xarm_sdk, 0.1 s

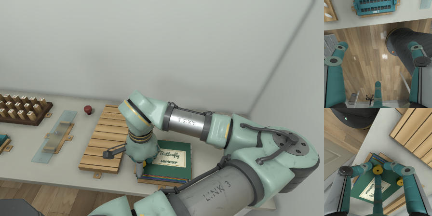R 285 -374 67, 0 0 -100, 94 -35 0, 32, tips 0 -24 146, 21 12 147, -21 12 147. L 399 270 330, 0 0 -100, 0 -100 0, 142, tips 0 82 147, 71 -41 147, -71 -41 147. Base. Camera 13 -316 595, 65 -26 -71, -32 -94 5
right.set_servo_cartesian([285.4, -373.6, 66.8, 179.9, -0.3, 69.3])
right.set_gripper_position(193)
right.move_thumb(0.0, -24.4, 146.3)
right.move_index(20.7, 12.3, 146.6)
right.move_middle(-20.8, 12.0, 146.6)
left.set_servo_cartesian([399.3, 269.5, 329.6, -180.0, 0.1, 0.1])
left.set_gripper_position(850)
left.move_thumb(0.0, 82.0, 146.6)
left.move_index(71.1, -41.0, 146.5)
left.move_middle(-71.1, -41.0, 146.5)
base.move(0.0, 0.0, 0.0)

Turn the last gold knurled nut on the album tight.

right.set_servo_cartesian([285.0, -374.7, 66.6, 180.0, -0.3, 68.3])
right.set_gripper_position(161)
right.move_thumb(0.0, -21.4, 146.3)
right.move_index(16.7, 10.3, 146.6)
right.move_middle(-16.8, 10.0, 146.6)
left.set_servo_cartesian([399.1, 269.5, 329.7, -180.0, 0.1, 0.1])
base.move(-0.2, 0.1, 0.0)
